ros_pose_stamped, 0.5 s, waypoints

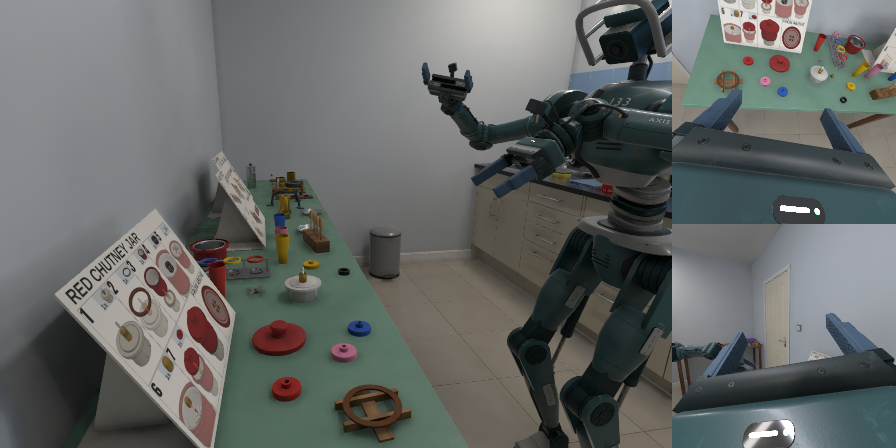R 467 -174 573, 47 79 39, 79 -58 21, 110. L 541 244 331, 81 -13 -57, -15 -99 0, 110. Base. Camera 942 944 463, -14 -95 -27, -99 15 0
right_pose: {position: {x: 0.4666, y: -0.1736, z: 0.5731}, orientation: {x: -0.447, y: -0.324, z: -0.768, w: 0.325}}
right_gripper: {position: 0.1100}
left_pose: {position: {x: 0.5407, y: 0.2440, z: 0.3308}, orientation: {x: 0.883, y: -0.068, z: 0.462, w: 0.035}}
left_gripper: {position: 0.1100}
base: {forward: 0.0000, left: 0.0000, turn_left: 0.000}

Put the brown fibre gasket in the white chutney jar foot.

right_pose: {position: {x: 0.5541, y: -0.1968, z: 0.5031}, orientation: {x: -0.642, y: -0.130, z: -0.714, w: 0.245}}
left_pose: {position: {x: 0.5413, y: 0.2433, z: 0.3296}, orientation: {x: 0.883, y: -0.068, z: 0.463, w: 0.036}}
